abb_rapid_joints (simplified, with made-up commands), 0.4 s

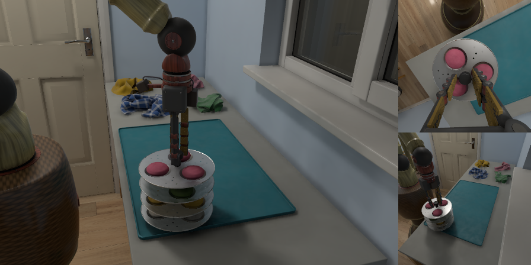R joints 36 -8 43 95 0 50 -1, 416 -280 200, 0 0 -100, 58 82 0, 40. Torso joints 174. Base. Camera 94 -964 617, 44 79 -43, 88 -48 3
MoveAbsJ [36.0,-8.5,42.5,95.2,-0.3,50.5,-0.5], v10, fine, tool0;
g_MoveTo 40.1;
Set_torso [174.2];
Set_base [0.0,0.0,0.0];

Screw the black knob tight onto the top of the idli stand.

MoveAbsJ [36.1,-8.2,42.0,95.6,-0.1,50.2,-51.9], v10, fine, tool0;
Set_base [-0.1,0.2,0.0];
